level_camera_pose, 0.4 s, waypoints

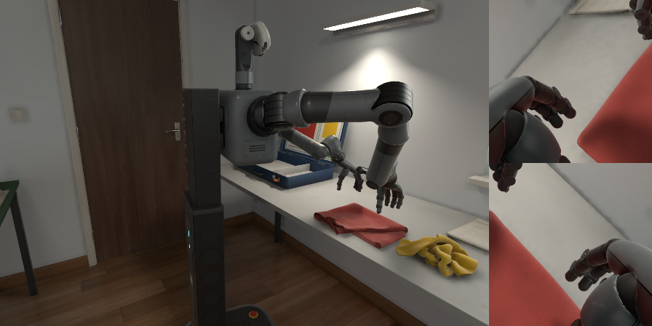R 557 456 1045, -1 100 1, 76 1 65, 76, tips 17 1 124, 28 92 125, 6 93 124, -17 93 121. L 484 447 1241, -6 99 -8, -99 -7 -7, 76, tips 16 -1 124, 28 -93 125, 6 -93 125, -17 -93 121. Base. Camera 561, 0 26 97, 100 0 0
R639614511499600501576501565076t500500500i500500500m500500500r500500500 L621612560494599492401493493076t500500500i500500500m500500500r500500500 B500500500

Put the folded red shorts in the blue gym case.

R652622514489599494572512568075t500499500 L631620556490599493403489478075
